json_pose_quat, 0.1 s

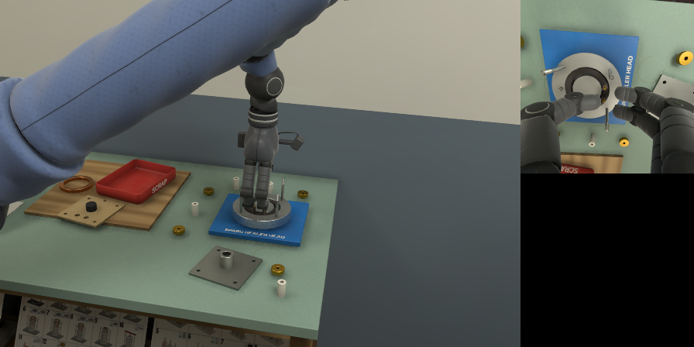R 394 -701 75, 0 1 -100, -94 35 0, 18, tips 0 -21 158, 15 20 160, -15 19 160. Base. Camera -599 -509 620, 89 -17 -43, -17 -98 4
{"arm": {"position": [0.394, -0.701, 0.075], "rotation": [0.001, -0.570, 0.822, 0.003], "gripper": 0.018, "thumb": [0.000, -0.021, 0.158], "index": [0.015, 0.020, 0.160], "middle": [-0.015, 0.019, 0.160]}, "base": [0.000, 0.000, 0.000]}

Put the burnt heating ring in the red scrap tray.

{"arm": {"position": [0.394, -0.700, 0.074], "rotation": [0.000, -0.569, 0.823, 0.001]}, "base": [0.000, 0.000, 0.001]}
